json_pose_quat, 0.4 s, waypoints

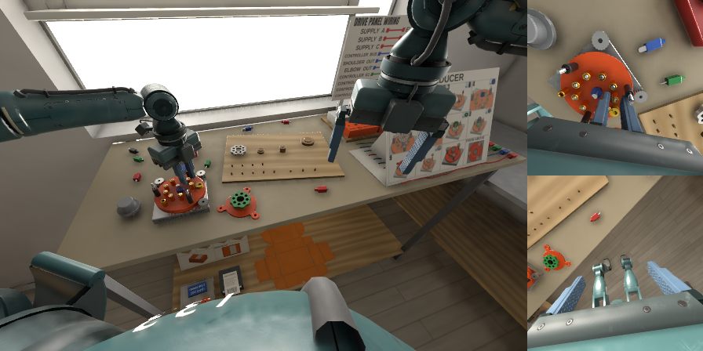R 408 -86 219, 0 0 -100, 0 -100 0, 110. L 427 327 59, 0 0 -100, 95 -31 0, 19. Base. Camera 109 22 425, 71 19 -68, 26 -97 0
{"right": {"position": [0.408, -0.086, 0.219], "rotation": [0.000, -1.000, 0.000, 0.000], "gripper": 0.110}, "left": {"position": [0.427, 0.327, 0.059], "rotation": [0.000, -0.810, -0.587, 0.001], "gripper": 0.019}, "base": [0.000, 0.000, 0.000]}

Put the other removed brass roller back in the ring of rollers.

{"left": {"position": [0.416, 0.329, 0.111], "rotation": [-0.001, -0.754, -0.657, 0.001]}}
